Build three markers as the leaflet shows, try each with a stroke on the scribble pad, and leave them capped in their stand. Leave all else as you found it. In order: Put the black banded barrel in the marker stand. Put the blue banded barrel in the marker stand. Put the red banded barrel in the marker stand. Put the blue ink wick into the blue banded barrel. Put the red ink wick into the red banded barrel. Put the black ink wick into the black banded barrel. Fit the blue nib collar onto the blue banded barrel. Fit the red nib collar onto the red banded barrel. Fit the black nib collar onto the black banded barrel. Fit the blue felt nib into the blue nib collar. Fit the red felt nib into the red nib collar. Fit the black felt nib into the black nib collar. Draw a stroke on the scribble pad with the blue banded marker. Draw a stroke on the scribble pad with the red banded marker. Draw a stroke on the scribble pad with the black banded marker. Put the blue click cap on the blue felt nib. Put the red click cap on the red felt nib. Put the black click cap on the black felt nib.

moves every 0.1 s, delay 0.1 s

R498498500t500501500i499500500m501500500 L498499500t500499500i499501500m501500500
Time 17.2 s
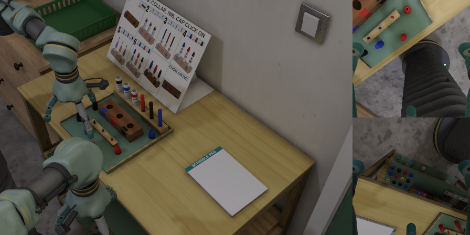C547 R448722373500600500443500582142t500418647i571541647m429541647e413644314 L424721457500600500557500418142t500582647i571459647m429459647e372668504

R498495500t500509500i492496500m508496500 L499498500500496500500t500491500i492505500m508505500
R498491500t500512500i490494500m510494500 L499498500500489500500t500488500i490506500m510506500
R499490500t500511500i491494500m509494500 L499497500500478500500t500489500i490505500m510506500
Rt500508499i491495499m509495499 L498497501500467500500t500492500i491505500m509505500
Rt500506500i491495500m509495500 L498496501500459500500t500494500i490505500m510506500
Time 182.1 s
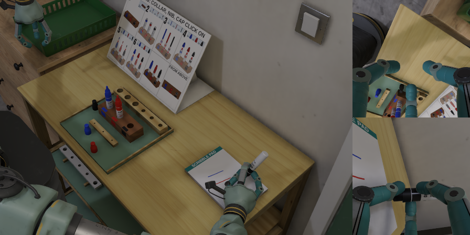C547 R547752432532511594577439481023t500481645i515509645m481510646e494700334 L379715538500600500481500598039t500528647i524486646m476486647e311669524

hold
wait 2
R499498500
R498498500
hold
hold
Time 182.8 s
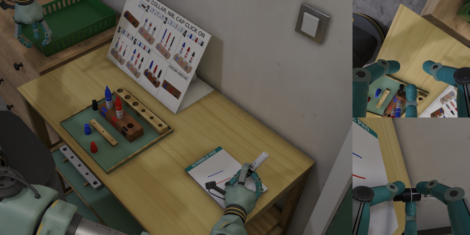C547 R546753432532511594577439481023t500481645i515509645m481510646e494700334 L379715538500600500481500598039t500528647i524486646m476486647e311669524

R499498500
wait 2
R498504499
R496509498
R492510496
R489506494e499503498
R485502492e499500494
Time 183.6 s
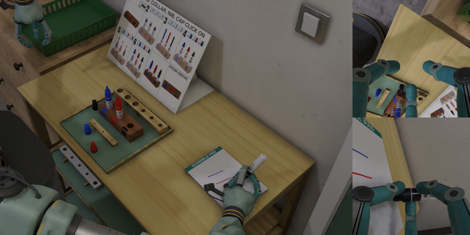C547 R545756431532511594577439481023t500481645i515509645m481510646e494702334 L379715538500600500481500598039t500528647i524486646m476486647e311669524

R482500491
R481500491
R481500491t499505498i497501499m510490494
R481500491
R481499491
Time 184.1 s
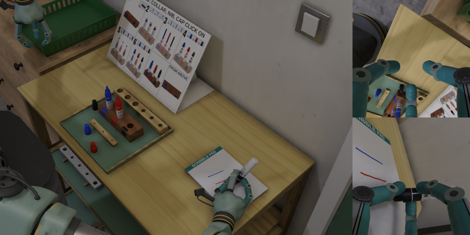C547 R538756428532511594577439481022t500481645i515509646m481510646e493701329 L379715538500600500481500598039t500528647i524486646m476486647e311669524

R482496491
R482491493
R481484501
R479479510
R480480516
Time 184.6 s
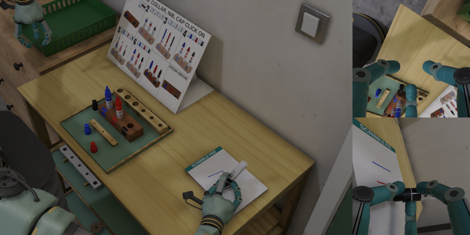C547 R529753426532511594577439481022t500481645i514509645m481510646e491698322 L379715538500600500481500598039t500528647i524486646m476486647e311669524

R484484516
R490490510
hold
R498498500
hold
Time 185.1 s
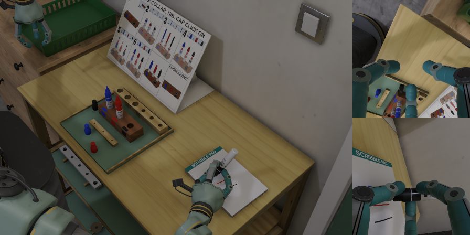C547 R524748431532511594577439481022t500481645i514509645m481510646e491698322 L379715538500600500481500598039t500528647i524486646m476486647e311669524

hold
R493494505
R486490510501500502500
R479489514505502510500
R476490516510505521500
R473492518516507533500e500514511
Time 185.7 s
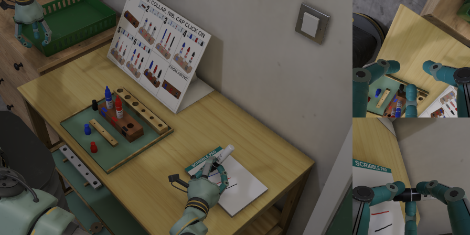C547 R521746434532510594579442479022t500481645i514509645m481510646e491698322 L379715538500600500481500598039t500528647i524486646m476486647e311669524

R470492521520508540500e499519514
R464492525522509545500e498524519
R458491530523510546500e496530523
R455490532523510547500
R454491533523510547500
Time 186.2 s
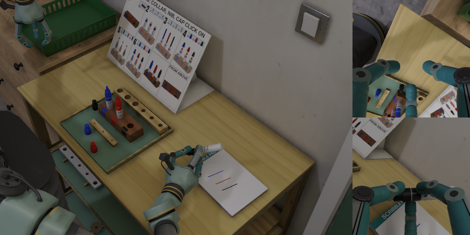C547 R507743444540505592592505460022t500481645i514509645m481510646e490707328 L379715538500600500481500598039t500528647i524486646m476486647e311669524

R454490532522510547500
R454490532522509546500
R454490532522509546500
R454490532523510546500
R454489532523510547500
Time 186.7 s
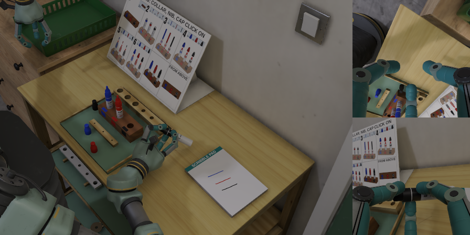C547 R485738460550507586548581465022t500481645i514509645m481510646e480731347 L379715538500600500481500598039t500528647i524486646m476486647e311669524

R455489532523510547500e455549550
R460490528522510546500
R466492524522509545500
R472494519519508540500
R475495517516507533500t499505498m511492494
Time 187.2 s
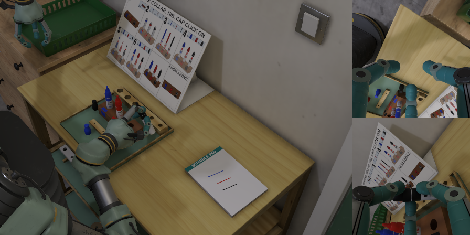C547 R468735473555516582483598492022t500481645i514509645m481510646e463748363 L379715538500600500481500598039t500528647i524486646m476486647e311669524

R478498515510505520500
R481500513
R488501508
hold
hold
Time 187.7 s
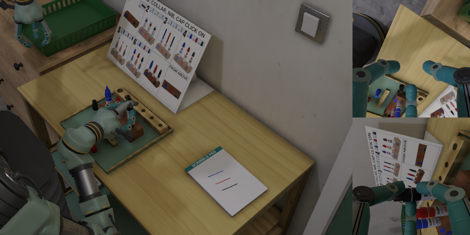C547 R458735480555520581454589509022t500481645i515509645m481510646e448755373 L379715538500600500481500598039t500528647i524486646m476486647e311669525

hold
hold
hold
R500499498
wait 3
R499500497
R499501497
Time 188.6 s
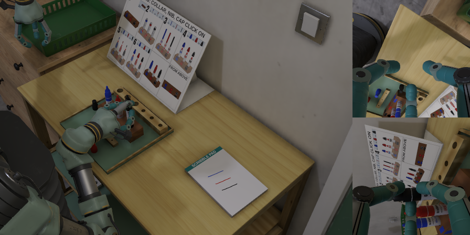C547 R458735480555520581455589509022t500481645i515509645m481510646e448755373 L379715538500600500481500598039t500528647i524486646m476486647e311669525

R498503497
R498505498
R499507498
R500508498
hold
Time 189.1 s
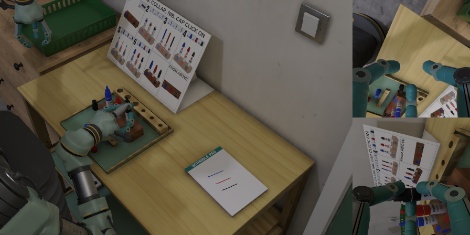C547 R458737479555520581455589509022t500481645i515509645m481510646e447755372 L379715538500600500481500598039t500528647i524486646m476486647e311669525

hold
hold
R500505498500500501500
R501511498
R502515497501500502500
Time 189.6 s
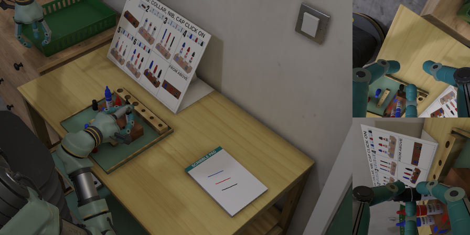C547 R458740479555520581454589509022t500481645i515509645m481510646e447756370 L379715538500600500481500598039t500528647i524486646m476486647e311669525

R502514497t499504499i498501500m508493496
R501509497t500501500i499500500m503498499
Rt500499500i501500500m499500500
Rt500498500i502501500m498501500
R500499499t500497500i504502500m498501500
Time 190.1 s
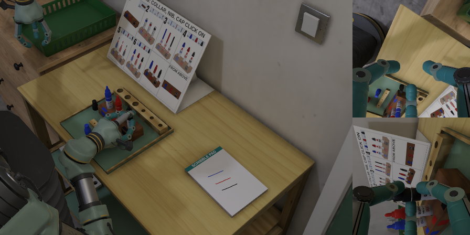C547 R458745478554520581453588509024t500480646i515509646m480511646e447756367 L379715538500600500481500598039t500528647i524486646m476486647e311669525

Rt500496500i504503500m497502500
hold
Rt500497500i505503500m499501500
Rt500497501i505502501m499501500
Ri504502501
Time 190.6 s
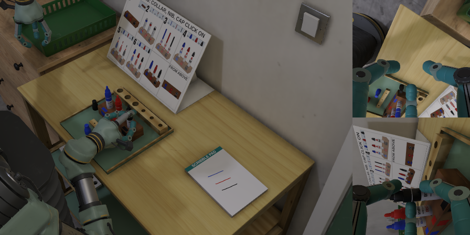C547 R459745479554520581453588509035t500475646i521512646m477513646e447756367 L379715538500600500481500598039t500528647i524486646m476486647e311669525

hold
Rt500499500
hold
Ri501500500
Rm500501500
hold
R500498498 L501499497
R497495494 L504499493
R494490489 L510501486t500496500i497502500m504502500
R490484483 L517507476t500495500i496502500m505503500
